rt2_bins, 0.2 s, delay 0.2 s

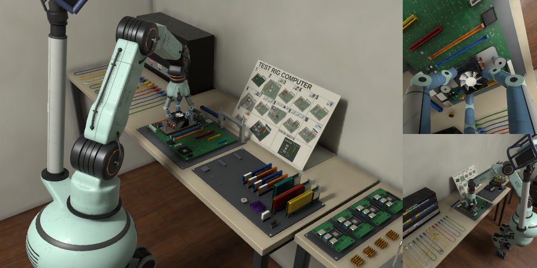R 417 264 76, 0 0 -100, -51 86 0, 54, tips 0 -35 146, 29 16 146, -31 17 146. Base. Camera -385 -991 891, 50 69 -52, 81 -59 0

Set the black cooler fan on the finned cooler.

0 128 128 129 128 128 128 185 128 125 129 131 130 129 124 131 129 128 128 128
